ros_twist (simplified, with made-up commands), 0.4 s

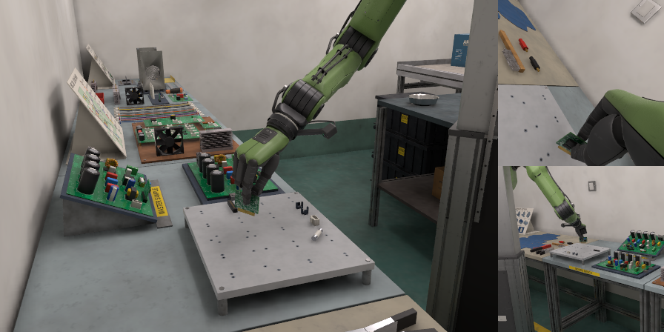R 425 -391 76, 19 -19 -96, 96 -15 22, 0, tips 15 40 124, 17 54 125, 6 45 63, -10 43 56. Base. Camera 1077 53 414, -78 -53 -33, -56 83 -2

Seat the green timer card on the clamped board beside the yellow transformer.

twist: {linear: {x: 0.000, y: 0.000, z: 0.000}, angular: {x: 0.00, y: 0.00, z: 0.00}}
gripper: {position: 0.000}
thumb: {thumb_x: 0.000, thumb_y: 0.000, thumb_z: 0.000}
index: {index_x: 0.000, index_y: 0.000, index_z: 0.000}
middle: {middle_x: 0.000, middle_y: 0.000, middle_z: 0.000}
ring: {ring_x: 0.000, ring_y: 0.000, ring_z: 0.000}
cmd_vel: {linear: {x: 0.000, y: 0.000}, angular: {z: -0.113}}
